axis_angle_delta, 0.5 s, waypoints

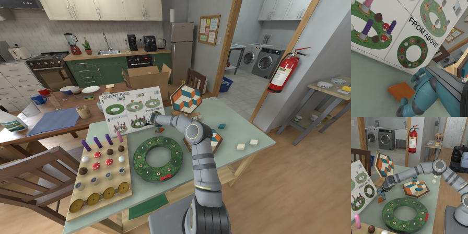R 650 -4 824, 1 0 -100, 85 -52 0, 27, tips 13 12 91, 13 67 91, 6 36 62. Base. Camera 20 126 1450, 72 -29 -63, -38 -93 0

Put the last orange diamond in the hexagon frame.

position: 0.0 0.0 -1.3; rotation: 0.34 0.93 0.15 0.5; gripper: 2.7; thumb: 0.0 0.0 0.0; index: 0.0 0.0 0.0; middle: 0.0 0.0 -0.1
base: 0.0 0.0 0.0
